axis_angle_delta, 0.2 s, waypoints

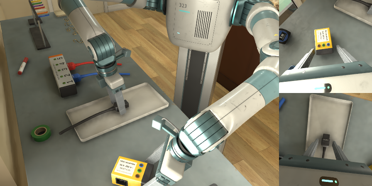R 597 -130 24, -13 9 -99, 54 84 0, 62. L 827 95 27, 8 -49 -87, -99 -17 0, 98. Camera 1195 265 648, -70 -35 -62, -45 89 -1

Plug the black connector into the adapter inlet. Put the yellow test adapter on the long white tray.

right position: 0.0 0.0 0.0
left position: -0.1 0.0 0.1
